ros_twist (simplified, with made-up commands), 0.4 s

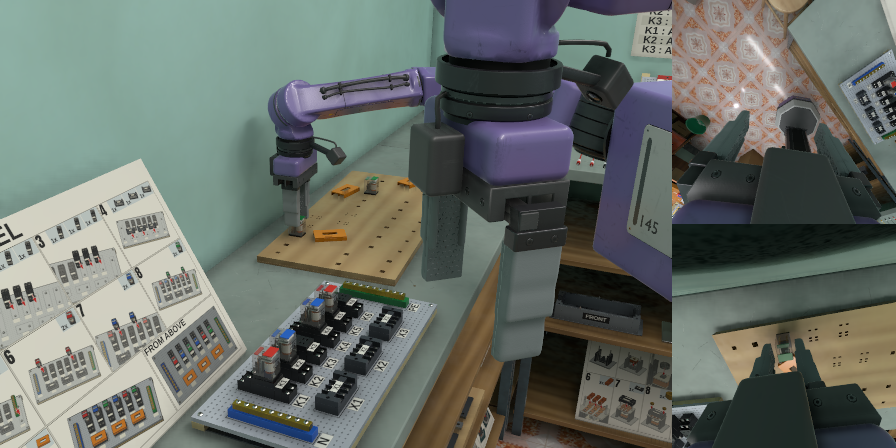R 466 -577 53, 0 0 -100, -60 -80 0, 31. L 542 249 330, 0 0 -100, 0 -100 0, 94. Camera 743 604 549, -26 -88 -39, -96 29 1

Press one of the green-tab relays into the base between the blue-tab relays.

right_twist: {linear: {x: 0.001, y: 0.002, z: -0.018}, angular: {x: 0.00, y: 0.00, z: 0.00}}
right_gripper: {position: 0.031}
left_twist: {linear: {x: 0.000, y: 0.000, z: 0.000}, angular: {x: 0.00, y: 0.00, z: 0.00}}
left_gripper: {position: 0.094}
